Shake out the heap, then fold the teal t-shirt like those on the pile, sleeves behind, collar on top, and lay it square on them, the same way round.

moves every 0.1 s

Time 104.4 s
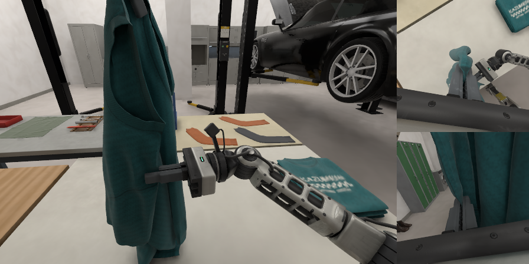C526 R474559319403501478478500597002e581578288 L475487341521589541579509440003e429489280 E497526

R520488508506505491500 L495500500500487493500
R524486510507506489500 L494500500500485491500
R523486510507505489500 L494500501500485491500e485502496
R522485510507505489500 L493501501500485491500
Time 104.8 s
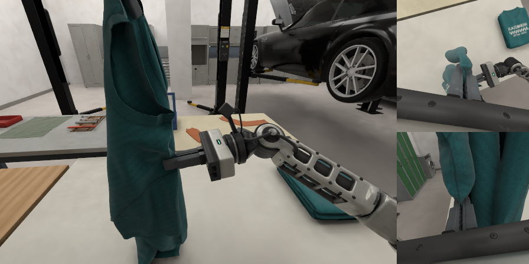C526 R484553324403518487485492599002e590568289 L472487341523586546591498459003e424490279 E497526

R521485510507506490500 L493501500500485491500
R521486510506506490500 L493501501500485490500
R521485510506505489500 L493500501500485490500
R519484510507505489500 L493500501500484491500
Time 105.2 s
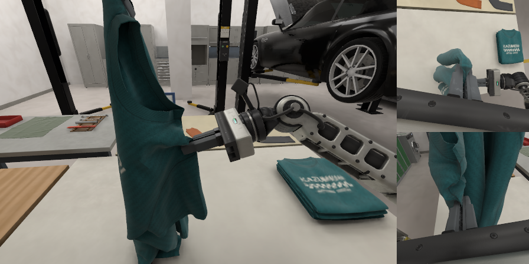C526 R493546328406534497491485598002e597556289 L469488342524582552597484481003e418492278 E497526

R518484509507506489500 L493500501500484491500
R519484509507506489500 L493501501500485491500
R518484510507506490500 L493501501500485491500
R516484510507506490500 L493500501500485491500
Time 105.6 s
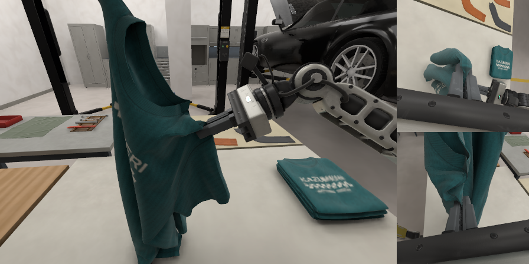C526 R501539332413548510497476597002e601546289 L466488342522579557596471503003e414493277 E497526

R515483509507505489500 L492500501500485491500e490501494
R515483508507505489500 L492501501501484491500e490500493
R514482508507506489500 L492501500501484491500
R513482508507506489500 L493500500500485491500
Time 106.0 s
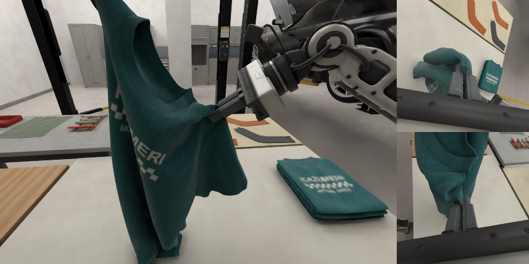C526 R507531336423560522500466594003e601536290 L463488343519576563587458525003e410494275 E497526

R511482508506506490500 L492500501500485491500
R511482508506505490500 L491501501500485491500
R511481508507505489500 L492501501500485490500
R510481508507506489500 L492501501500485491500
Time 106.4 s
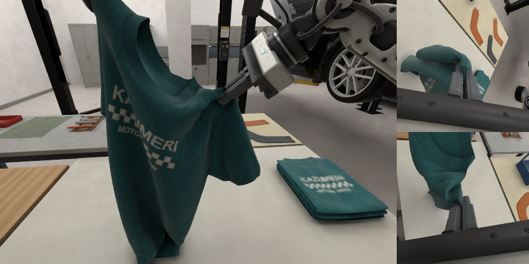C526 R512523339436569534501457590003e599527291 L459489343515573566573447543003e407494273 E497526

R510480509507506489500 L492501501500484491500
R510480509507505489500 L492500500500484491500
R510480509507505490500 L492500501501485491500
R509479509507506490500 L491501501501485491500
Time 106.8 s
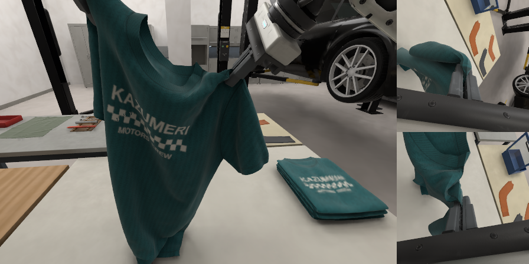C526 R516515343450574546501448585003e595518291 L456489343508571570553438557003e405495272 E497526

R509478509507506489500 L491501501500485491500
R508478509507506489500 L491501500500485491500e497498495
R508478509507506489500 L491501500500485491500
R508478508507505489500 L492501500500485491500
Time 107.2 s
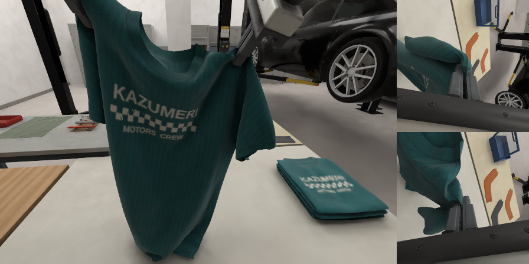C526 R520505347467576557499440580003e590509291 L452490344502571571530432567003e404494271 E497526

R507477508508505490500 L492501501500484491500
R506477509508506490500 L491501501501484491500
R505477508507506489500 L491501501501485491500
R503477508507505489500 L491501500500485490500
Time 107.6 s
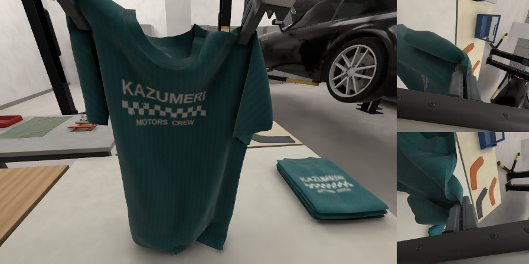C526 R522495351484573566494432573003e583500290 L448490344495570571504429570003e404494271 E497526

R503477507507505490500 L492501500500486491500
R502486504504504494500 L495501500500491495500
R501495502
hold
